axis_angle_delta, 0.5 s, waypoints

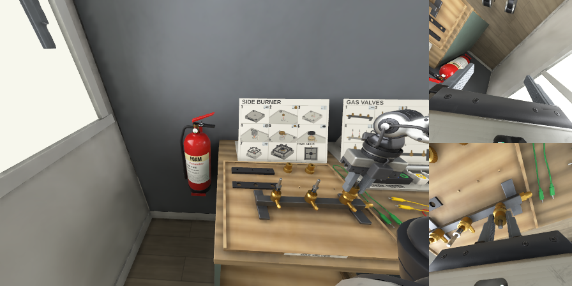R 197 -561 111, 0 0 -100, -67 -74 0, 24. L 455 100 477, 0 0 -100, 0 100 0, 110. Base. Head -29 32. Camera 119 -43 464, 75 -41 -52, -48 -88 0

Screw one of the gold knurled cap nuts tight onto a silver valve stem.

right position: 0.0 0.1 -0.1; rotation: 0.00 0.00 -1.00 60.1; gripper: 1.4
left position: 0.0 0.0 0.0
base: 0.0 0.0 0.0
